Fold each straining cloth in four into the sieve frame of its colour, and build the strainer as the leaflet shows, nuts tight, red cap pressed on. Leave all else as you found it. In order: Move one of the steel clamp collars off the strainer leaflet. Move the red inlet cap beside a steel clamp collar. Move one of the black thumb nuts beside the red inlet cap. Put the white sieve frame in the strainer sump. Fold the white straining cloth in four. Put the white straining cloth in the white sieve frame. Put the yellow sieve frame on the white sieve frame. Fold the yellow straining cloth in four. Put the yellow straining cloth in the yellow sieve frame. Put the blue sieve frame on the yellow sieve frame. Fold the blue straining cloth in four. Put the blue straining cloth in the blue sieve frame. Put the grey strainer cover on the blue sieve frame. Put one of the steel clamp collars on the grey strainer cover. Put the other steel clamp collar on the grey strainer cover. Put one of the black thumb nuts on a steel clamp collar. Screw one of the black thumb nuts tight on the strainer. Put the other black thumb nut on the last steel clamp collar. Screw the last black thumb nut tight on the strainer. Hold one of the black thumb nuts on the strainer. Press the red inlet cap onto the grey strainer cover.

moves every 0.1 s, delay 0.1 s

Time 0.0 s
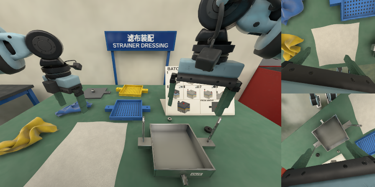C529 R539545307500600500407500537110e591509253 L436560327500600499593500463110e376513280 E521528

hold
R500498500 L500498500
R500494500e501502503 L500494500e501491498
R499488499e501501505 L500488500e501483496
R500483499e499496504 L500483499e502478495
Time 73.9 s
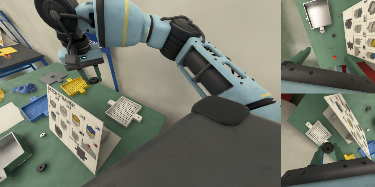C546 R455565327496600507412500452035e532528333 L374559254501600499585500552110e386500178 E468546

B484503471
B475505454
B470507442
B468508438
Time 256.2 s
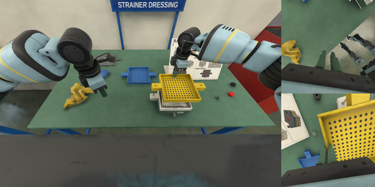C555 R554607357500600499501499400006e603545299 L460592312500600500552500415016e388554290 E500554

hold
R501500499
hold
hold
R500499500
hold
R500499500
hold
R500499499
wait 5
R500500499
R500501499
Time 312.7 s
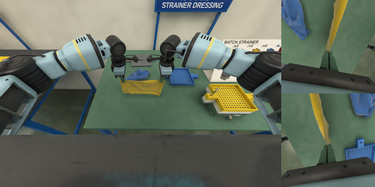C555 R534613351500600501500499600002e594552303 L475613350500600501500501400002e413556304 E500554

R500512494503500500500 L500512495503500500500
R500514491504500500500 L500513491504499500500
R500514488505500500500 L500513488505500500500
R500513486505500500500e510502495 L500513487505500500500
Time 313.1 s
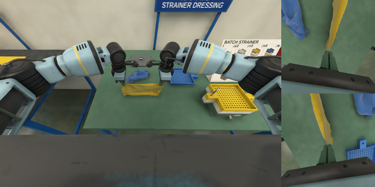C555 R534619347500600507500493600002e597555301 L475619347500600507500507400002e410559302 E500554

R501512486505500500500 L500513486505500500500
R500512486504500500500 L501512486505500500500
R500514486504500500500 L500513486504500500500
R500513486504500500500 L500512486504500500500
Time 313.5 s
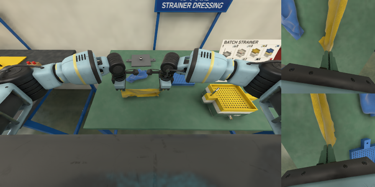C555 R534624342500599512500488599002e601556300 L475624342500599513500513401002e407561300 E500554

R500512485504500500500 L500513485504500500500e493504496
R500512485504500500500 L500512485504500500500
R500512485504500500500 L500512486504500500500
R500512486505500500500 L500512486504500500500
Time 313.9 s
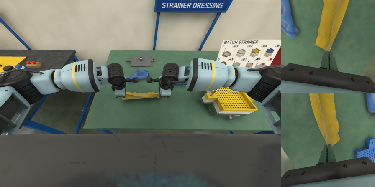C555 R534629335500598519500481598002e604559298 L475629335500598519500519402002e404563299 E500554

R500512486505500500500 L500512485504500500500
R500512485504500500500 L500512485505500500500
R500511485504500500500 L500511485505500500500
R500511485505500500500 L500511485504500500500
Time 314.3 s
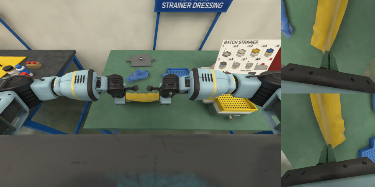C555 R534634329500597526500474597002e606562296 L475634329500597526500526403002e402567297 E500554

R500512484505500500500 L500511485504500500500
R500511485505500500500 L500511485505500500500
R500511485505500500500 L500511485505500500500
R500511485504500500500 L500511484505500500500
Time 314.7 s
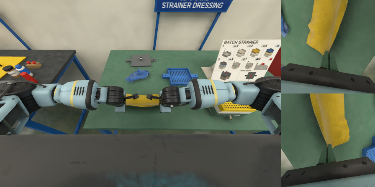C555 R534640321500594534500466594002e607567294 L475640321500594534500534406002e400572294 E500554

R500510485504500500500e501508498 L500511484505500501500e500508498
R501509487504500500500e500506498 L500509487504500501500e501506499
R500507489504500500500 L500507490503500500500
R500505492 L500505493502500500500
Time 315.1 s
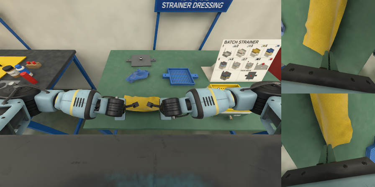C555 R534643316500592539500461592002e608570292 L475643315500592539500539408002e400575293 E500554

R500504495501500500500 L500504495501500500500
L500502498501500500500
L500501499
hold
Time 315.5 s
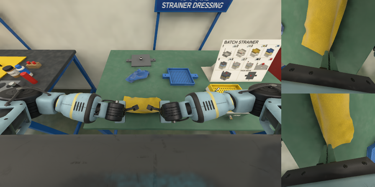C555 R534644314500592540500460592002e608571292 L475645314500591541500541409002e400576292 E500554

hold
R500496503499500500500 L500496503499500500500
R500491507498500500500 L500491507497500500500
R500485513496500500500 L500485513496500500500
R500481516495500500500 L500481517495500500500
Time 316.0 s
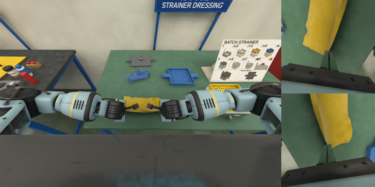C555 R534642316500592539500461592002e608570293 L475643315500592539500539408002e400575293 E500554

R500477520494500500500 L500476520494500500500
R499474522493500500500 L500473522493500500500
R499472524493500500500 L500473523493500500500
R500473524493500500500 L500474524493500500500
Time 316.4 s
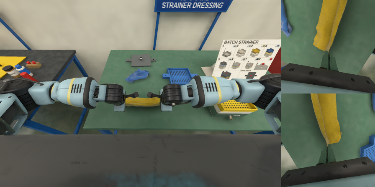C555 R534633324500595530500470595002e608562295 L475633324500595531500531405002e400568296 E500554

R500474525493500500500 L500474525493500500500e506480508
R500475526494500500500 L500474526494500500500
R500475526494500500500 L500475526494500500500
R500475527494500500500 L500475526494500500500
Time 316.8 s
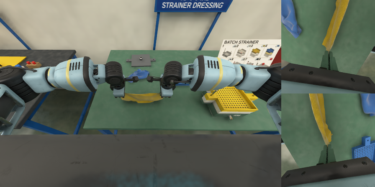C555 R534621335500598520500480598002e605555297 L475621335499598521500521402002e403560299 E500554

R500477528494500500500 L500477527494500500500
R500479528495500500500e484487509 L500479529494500500500
R500482530495500499500e481488509 L499482530495500500500
R500485532495500499500 L500485531495500500500
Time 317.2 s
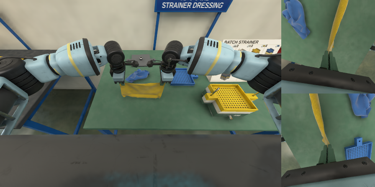C555 R534610348500599511500489599002e597549302 L475610348500599510500510401002e410553303 E500554

R500487533495500500500 L500487533496500500500
R501490533496500500500 L500491534496500500500
R500493530497500500500 L500493530496500500500
R500494525497500500500 L500494524497500500500
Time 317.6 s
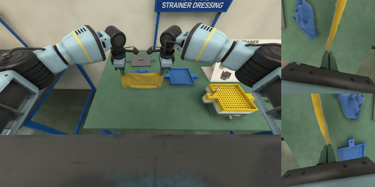C555 R534605361500600503500497600002e588547305 L475606361500600504500504400002e419551306 E500554

R500496518 L500496517
R500497511499500500500 L499497511499499500500
hold
L500500501
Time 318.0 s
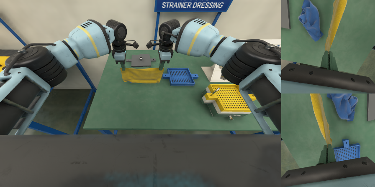C555 R534603370500600500500500600002e579547307 L475603369500600500500500400002e429550307 E500554

R500500500 L500501500
hold
hold
hold
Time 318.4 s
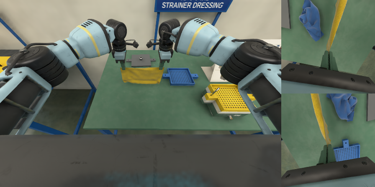C555 R534603370500600500500500600002e579547307 L475603369500600500500500400002e429550307 E500554

hold
hold
hold
hold
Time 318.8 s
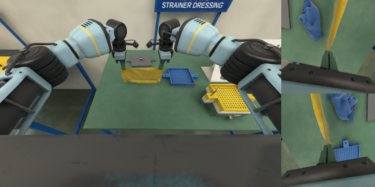C555 R534603370500600500500500600002e579547307 L475603369500600500500500400002e429550307 E500554

hold
hold
hold
hold
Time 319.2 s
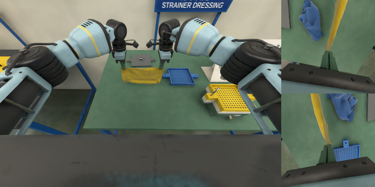C555 R534603370500600500500500600002e579547307 L475604369500600500500500400002e429550307 E500554

hold
R500495490 L500495491
R500490480 L500490480e480493497
R501485472 L500485472
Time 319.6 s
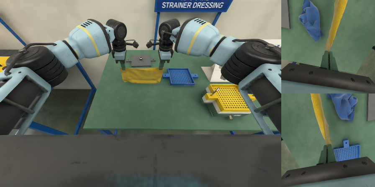C555 R534602367500600500500500600002e583546306 L475602366500600500501500400002e424549306 E500554

R500485466 L500484466
R500489456 L500488456
R500493455 L500492455
R501496490 L500496490
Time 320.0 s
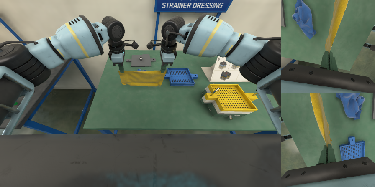C555 R534597351500600501500499600002e596543302 L475597350500600501500501400002e412548304 E500554

R500498532 L500498532
R499501546 L501501545e530494509
R500502514 L500502514
R500500477 L500499477
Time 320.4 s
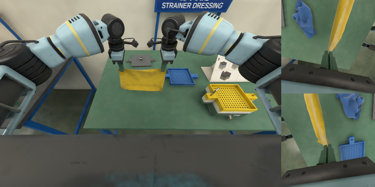C555 R534596359500600499500501600002e588543304 L475596359500600499501499400002e419546305 E500554

R500497459 L500497459
R500499466e518497493 L500499466
R500502505e497497501 L500502504
R500502541 L500502541
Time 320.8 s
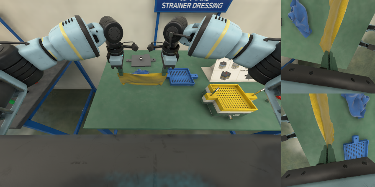C555 R534596348500600501500499600002e595543303 L475596347500600501500501400002e413547305 E500554

R500502543 L500502544
R500500508 L500500508
R500499474 L500498473e481498495
R500499459 L500498459
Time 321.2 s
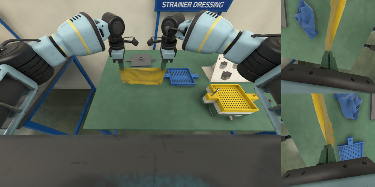C555 R534596356500600500500500600002e592543303 L475596355500600499501499400002e416547304 E500554

R500499471 L500499471
R500501509 L500502509
R500501543 L500502543
R500502547 L500502547
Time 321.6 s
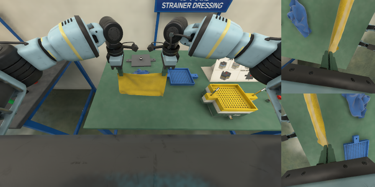C555 R534595353500600500500500600002e591543304 L475596352500600500500500400002e417547306 E500554

R500501526 L500500526
R500501507 L500500507
R500504502 L500505502
R500510505 L500511505
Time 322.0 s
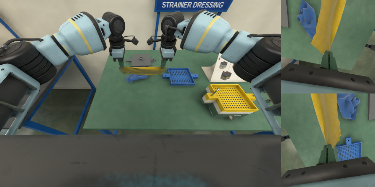C555 R534596362500600500500500600002e585544306 L475596362500600500500500400002e422547307 E500554

R500513507 L500513507
R500512507 L501511507
R500511506 L500510506
R500509504 L500509504
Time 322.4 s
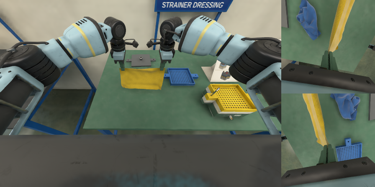C555 R534601365500600500500500600002e583546306 L475601364500600500500500400002e425550307 E500554

R500505502 L500506502
hold
R500500500
hold
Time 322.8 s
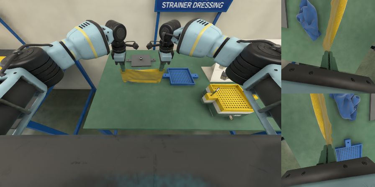C555 R534603366500600500500500600002e583547306 L475603365500600500500500400002e425550307 E500554

hold
hold
hold
hold
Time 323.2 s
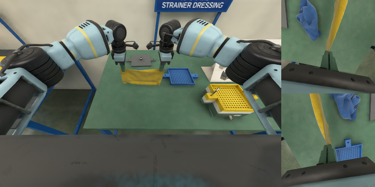C555 R534603366500600500500500600002e583547306 L475603365500600500500500400002e425550307 E500554

hold
hold
hold
hold
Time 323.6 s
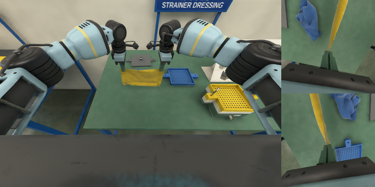C555 R534603366500600500500500600002e583547306 L475603365500600500500500400002e425550307 E500554

hold
hold
hold
hold
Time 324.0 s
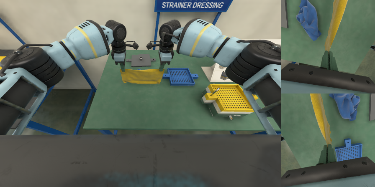C555 R534603366500600500500500600002e583547306 L475603365500600500500500400002e425550307 E500554

hold
hold
hold
hold
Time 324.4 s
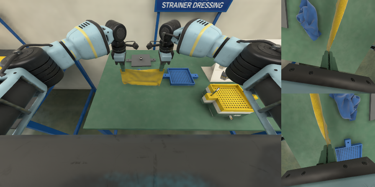C555 R534603366500600500500500600002e583547306 L475603365500600500500500400002e425550307 E500554

hold
hold
hold
hold
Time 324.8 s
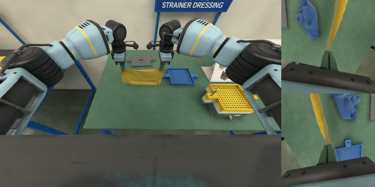C555 R534603366500600500500500600002e583547306 L475603365500600500500500400002e425550307 E500554

hold
hold
hold
hold
